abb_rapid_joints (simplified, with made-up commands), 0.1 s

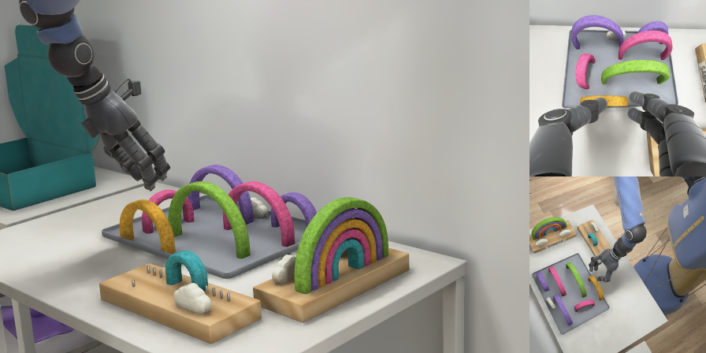R joints 123 1 -113 120 -60 -8 -82, 631 190 960, 43 13 -89, 33 -94 2, 35, tips 0 -29 176, 15 28 178, -15 28 177. Torso joints 610. Camera 280 -1357 1389, 34 90 -27, 93 -37 -6
MoveAbsJ [123.2,0.6,-113.1,120.1,-59.9,-8.0,-81.5], v10, fine, tool0;
g_MoveTo 34.8;
Set_thumb [0.0,-28.9,175.9];
Set_index [15.2,28.4,178.0];
Set_middle [-15.2,28.5,177.4];
Set_torso [609.6];

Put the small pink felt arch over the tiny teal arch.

MoveAbsJ [122.1,-4.8,-111.6,114.3,-61.6,-6.5,-78.0], v400, fine, tool0;
g_MoveTo 38.7;
Set_thumb [0.0,-31.2,176.6];
Set_index [15.2,29.9,178.6];
Set_middle [-15.2,30.4,178.3];
